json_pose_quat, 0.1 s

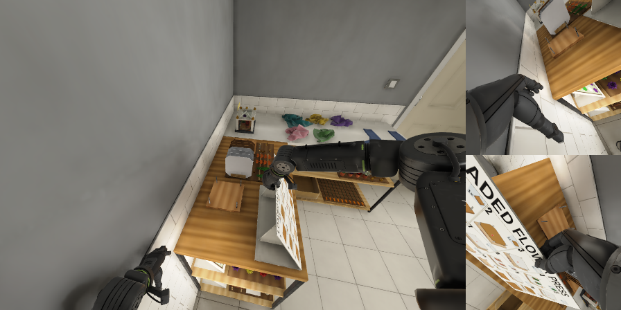R 551 -214 1074, 22 -55 -80, 21 83 -51, 0, tips 14 34 105, 21 44 105, 6 44 106, -8 33 51, -18 33 46. L 308 210 982, 0 0 -100, -100 0 0, 81, tips 13 10 103, 18 -89 104, 3 -90 105, -11 -90 102, -24 -88 86. Base. Head -4 39. Camera 139 -5 1593, 77 -5 -63, -6 -100 0
{"right": {"position": [0.551, -0.214, 1.074], "rotation": [0.139, 0.072, 0.947, -0.280], "gripper": 0.000, "thumb": [0.014, 0.034, 0.105], "index": [0.021, 0.044, 0.105], "middle": [0.006, 0.044, 0.106], "ring": [-0.008, 0.033, 0.051], "little": [-0.018, 0.033, 0.046]}, "left": {"position": [0.308, 0.210, 0.982], "rotation": [0.001, 0.707, -0.707, -0.001], "gripper": 0.081, "thumb": [0.013, 0.010, 0.103], "index": [0.018, -0.089, 0.104], "middle": [0.003, -0.090, 0.105], "ring": [-0.011, -0.090, 0.102], "little": [-0.024, -0.088, 0.086]}, "base": [0.000, 0.000, 0.000], "head": [-0.061, 0.683]}

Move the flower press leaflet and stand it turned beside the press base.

{"right": {"position": [0.549, -0.223, 1.079], "rotation": [0.142, 0.076, 0.951, -0.264], "thumb": [0.017, 0.066, 0.087], "index": [0.016, 0.031, 0.099], "middle": [0.004, 0.028, 0.096], "ring": [-0.008, 0.033, 0.049], "little": [-0.017, 0.033, 0.044]}, "left": {"rotation": [0.000, 0.707, -0.707, 0.000]}}
